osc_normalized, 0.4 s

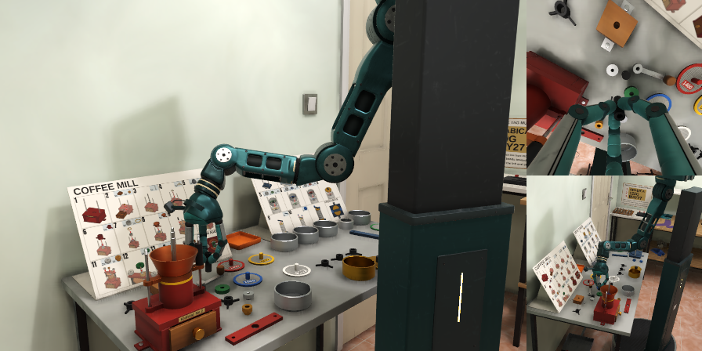R 188 432 108, 0 -1 -100, 42 -91 0, 8, tips 0 -6 151, 13 8 152, -14 8 152. Base. Camera -766 576 481, 94 -29 -18, -30 -95 -2

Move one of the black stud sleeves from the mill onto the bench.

[0.023, -0.022, -0.311, 0.000, 0.000, 0.000, 1.00, 0.000, 0.015, -0.005, -0.019, -0.012, -0.013, 0.014, -0.007, -0.014, 0.000, 0.000, 0.000]
